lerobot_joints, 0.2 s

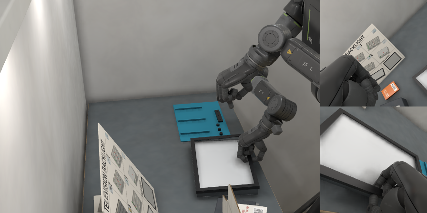R joints 42 -3 -94 94 9 -102 109, 302 115 821, -4 6 -100, 97 -26 -5, 0, tips 17 37 105, 20 48 107, 6 45 63, -10 43 56, -22 42 51. L joints 56 73 -31 120 76 -85 28, 417 331 1161, 0 0 -100, -98 20 0, 0, tips 21 -44 80, 18 -48 125, 6 -43 74, -10 -40 66, -22 -39 60. Torso joints 382. Base. Camera 693 1589 1827, -6 -89 -46, -99 9 -5
{"right_j1.pos": 42.4, "right_j2.pos": -2.7, "right_j3.pos": -93.6, "right_j4.pos": 94.1, "right_j5.pos": 9.4, "right_j6.pos": -102.3, "right_j7.pos": 108.6, "right_grip.pos": 0, "right_thumb_x.pos": 17.0, "right_thumb_y.pos": 37.2, "right_thumb_z.pos": 105.3, "right_index_x.pos": 19.7, "right_index_y.pos": 48.4, "right_index_z.pos": 106.5, "right_middle_x.pos": 6.5, "right_middle_y.pos": 44.5, "right_middle_z.pos": 63.0, "right_ring_x.pos": -10.2, "right_ring_y.pos": 42.6, "right_ring_z.pos": 56.2, "right_little_x.pos": -21.7, "right_little_y.pos": 41.7, "right_little_z.pos": 51.3, "left_j1.pos": 56.2, "left_j2.pos": 73.1, "left_j3.pos": -31.4, "left_j4.pos": 120.1, "left_j5.pos": 76.4, "left_j6.pos": -84.8, "left_j7.pos": 28.0, "left_grip.pos": 0, "left_thumb_x.pos": 21.0, "left_thumb_y.pos": -43.9, "left_thumb_z.pos": 80.3, "left_index_x.pos": 17.6, "left_index_y.pos": -47.9, "left_index_z.pos": 124.6, "left_middle_x.pos": 6.3, "left_middle_y.pos": -43.3, "left_middle_z.pos": 74.3, "left_ring_x.pos": -10.1, "left_ring_y.pos": -40.1, "left_ring_z.pos": 66.1, "left_little_x.pos": -22.3, "left_little_y.pos": -38.8, "left_little_z.pos": 59.8, "t1.pos": 382.2, "forward.pos": 0.0, "left.pos": 0.0, "turn_left.pos": 0.0}

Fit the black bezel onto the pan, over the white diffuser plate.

{"right_j1.pos": 42.4, "right_j2.pos": -2.5, "right_j3.pos": -93.7, "right_j4.pos": 94.5, "right_j5.pos": 9.4, "right_j6.pos": -102.3, "right_j7.pos": 108.6, "right_grip.pos": 0, "right_thumb_x.pos": 18.9, "right_thumb_y.pos": 47.3, "right_thumb_z.pos": 100.6, "right_index_x.pos": 22.8, "right_index_y.pos": 37.5, "right_index_z.pos": 98.7, "right_middle_x.pos": 6.5, "right_middle_y.pos": 44.6, "right_middle_z.pos": 63.0, "right_ring_x.pos": -10.5, "right_ring_y.pos": 42.1, "right_ring_z.pos": 55.6, "right_little_x.pos": -21.1, "right_little_y.pos": 41.3, "right_little_z.pos": 51.7, "left_j1.pos": 56.2, "left_j2.pos": 73.1, "left_j3.pos": -31.4, "left_j4.pos": 120.1, "left_j5.pos": 76.4, "left_j6.pos": -84.8, "left_j7.pos": 28.1, "left_grip.pos": 0, "left_thumb_x.pos": 20.9, "left_thumb_y.pos": -44.6, "left_thumb_z.pos": 79.8, "left_index_x.pos": 17.5, "left_index_y.pos": -48.1, "left_index_z.pos": 124.9, "left_middle_x.pos": 6.1, "left_middle_y.pos": -42.8, "left_middle_z.pos": 74.6, "left_ring_x.pos": -10.2, "left_ring_y.pos": -40.3, "left_ring_z.pos": 65.8, "left_little_x.pos": -22.6, "left_little_y.pos": -38.3, "left_little_z.pos": 59.6, "t1.pos": 382.2, "forward.pos": -0.2, "left.pos": 0.0, "turn_left.pos": 0.0}
